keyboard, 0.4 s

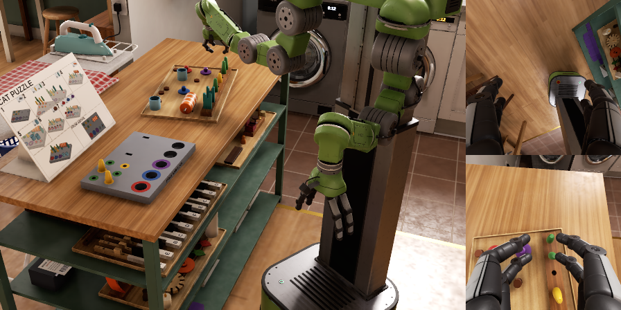R -55 877 2295, 16 83 54, 97 -2 -26, 41, tips 18 -28 147, 18 28 147, -18 28 147, -18 -28 147. L 237 888 1132, 0 100 0, -59 0 81, 126, tips 18 74 147, 18 -74 147, -18 -74 147, -18 74 147. Base. Camera 1016, 0 53 85, 100 -1 0

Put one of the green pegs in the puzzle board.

R> d30 f18 w32 i2 e5 j1 x1
